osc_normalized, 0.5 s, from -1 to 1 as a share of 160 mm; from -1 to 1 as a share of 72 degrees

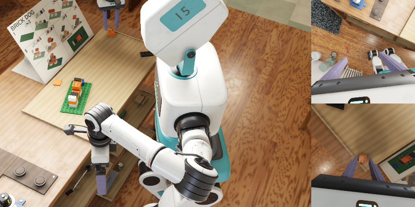R 303 -720 62, 0 1 -100, 97 25 0, 46. L 337 283 269, 0 0 -100, 0 -100 0, 128. Base. Camera 300 973 1338, -10 -67 -74, -99 8 7

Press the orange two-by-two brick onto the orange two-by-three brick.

[-0.005, -0.010, -0.002, -0.004, -0.002, 0.004, 0.28, 0.000, 0.000, 0.000, 0.000, 0.000, 0.000, -1.00, 0.000, 0.000, 0.000]
